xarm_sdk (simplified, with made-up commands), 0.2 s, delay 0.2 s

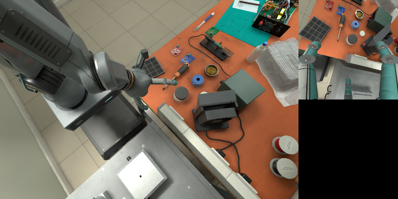R 345 268 218, 11 51 -85, 98 -19 2, 142, tips 0 -82 147, 71 41 147, -71 41 147. Camera 536 122 729, -30 19 -94, 66 75 -6
arm.set_servo_cartesian([345.5, 267.8, 217.7, 178.8, -31.3, 79.8])
arm.set_gripper_position(850)
arm.move_thumb(0.0, -81.8, 146.7)
arm.move_index(70.7, 40.8, 146.7)
arm.move_middle(-70.7, 40.8, 146.7)

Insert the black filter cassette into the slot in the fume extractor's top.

arm.set_servo_cartesian([287.4, 357.3, 175.9, 176.4, -21.0, 90.5])
